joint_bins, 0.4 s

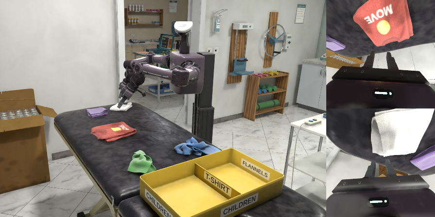R joints 82 72 -87 118 -84 -28 171, 465 -355 923, 33 -24 -91, 59 81 0, 29. L joints 99 61 -93 120 -68 -18 134, 536 193 1020, 55 -13 -82, 22 98 0, 34. Torso joints 721. Base. Camera 724 1973 1576, -24 -92 -31, -97 25 2

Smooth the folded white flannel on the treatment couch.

123 121 125 118 135 123 125 67 128 128 128 128 128 128 128 80 128 128 128 128
